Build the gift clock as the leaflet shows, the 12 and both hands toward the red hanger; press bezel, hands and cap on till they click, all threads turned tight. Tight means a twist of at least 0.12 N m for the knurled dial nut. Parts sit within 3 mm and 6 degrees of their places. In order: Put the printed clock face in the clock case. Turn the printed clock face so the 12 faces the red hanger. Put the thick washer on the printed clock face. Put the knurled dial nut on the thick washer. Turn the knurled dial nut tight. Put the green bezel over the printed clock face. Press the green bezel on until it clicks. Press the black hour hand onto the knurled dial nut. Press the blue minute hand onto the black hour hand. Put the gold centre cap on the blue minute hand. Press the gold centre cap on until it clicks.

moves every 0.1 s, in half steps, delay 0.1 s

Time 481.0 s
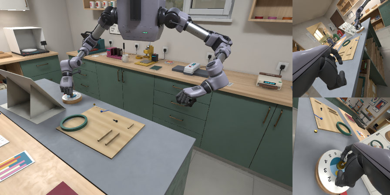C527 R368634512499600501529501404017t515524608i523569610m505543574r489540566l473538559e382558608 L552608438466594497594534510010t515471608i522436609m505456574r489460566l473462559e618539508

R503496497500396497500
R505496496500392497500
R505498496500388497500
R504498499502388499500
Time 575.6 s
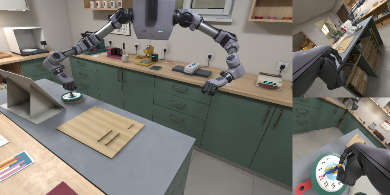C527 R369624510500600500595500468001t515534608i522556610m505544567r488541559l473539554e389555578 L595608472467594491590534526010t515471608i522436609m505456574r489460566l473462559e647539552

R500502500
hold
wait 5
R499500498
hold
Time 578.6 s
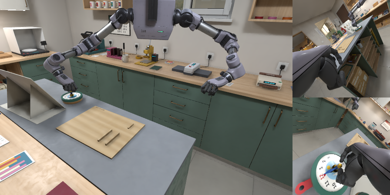C527 R369626510500600500595501468008t515529609i522562610m505544571r489540563l473538556e390556577 L595608472467594491590534526010t515471608i522436609m505456574r489460566l473462559e647539552

R500488500m500500502r500500502
R500486500
R507488500498502497500l500500501
R521492499497500490500
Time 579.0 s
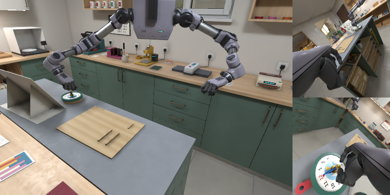C527 R369624510500600500595500468008t515530609i522562610m505544574r489540566l473538559e389555578 L595608472467594491590534526010t515471608i522436609m505456574r489460566l473462559e647539552

R523500500497500490500
R513504499
R503506501499500498500
R500510500
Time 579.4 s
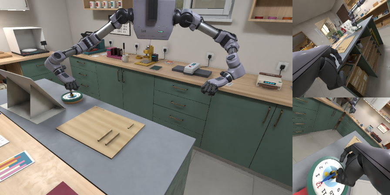C527 R373624510505600498594495467008t515530609i522562610m505544574r489540566l473538560e388554580 L595608472467594491590534526010t515471608i522436609m505456574r489460566l473462559e647539552

R501510502
R501510502
R504510502
hold
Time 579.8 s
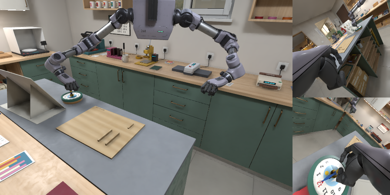C527 R372625510505600498594495468007t515531607i522562610m505544574r489540566l473538560e389555579 L595608472467594491590534526010t515471608i522436609m505456574r489460566l473462559e647539552

hold
R502500499
R502490499
R500472500t500500502
R497456499t501500500
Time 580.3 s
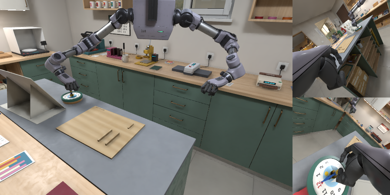C527 R373624510505600498594495468008t515530608i522562610m505544574r489540566l473538560e388554580 L595608472467594491590534526010t515471608i522436609m505456574r489460566l473462559e647539552

R500438500
R503428501t500500499
R501430502
R501438502
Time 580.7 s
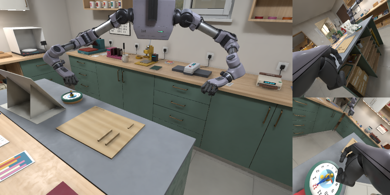C527 R373612510504600498594495468008t516530609i522562610m505544574r489540566l473538560e382544584 L595608472467594491590534526010t515471608i522436609m505456574r489460566l473462559e648539552

R501454502
R500468500
R500484500
R500494500
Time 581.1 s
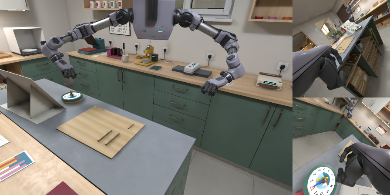C527 R373601510505600498594495468008t515530608i522562610m505544574r489540566l473538560e378533587 L595608472467594491590534526010t515471608i522436609m505456574r489460566l473462559e647539552

hold
hold
hold
hold
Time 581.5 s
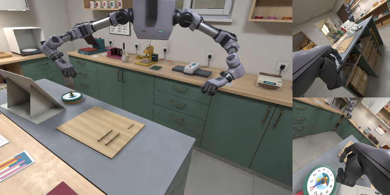C527 R373600510505600498594495468008t515530608i522562610m505544574r489540566l473538560e377532587 L595608472467594491590534526010t515471608i522436609m505456574r489460566l473462559e647539552

hold
hold
hold
hold
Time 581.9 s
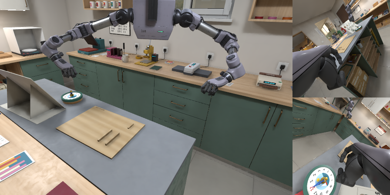C527 R373600510505600498594495468008t515530608i522562610m505544574r489540566l473538560e377532587 L595608472467594491590534526010t515471608i522436609m505456574r489460566l473462559e647539552

hold
hold
hold
hold
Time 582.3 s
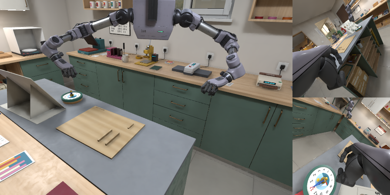C527 R373600510505600498594495468008t515530608i522562610m505544574r489540566l473538560e377532587 L595608472467594491590534526010t515471608i522436609m505456574r489460566l473462559e647539552

done
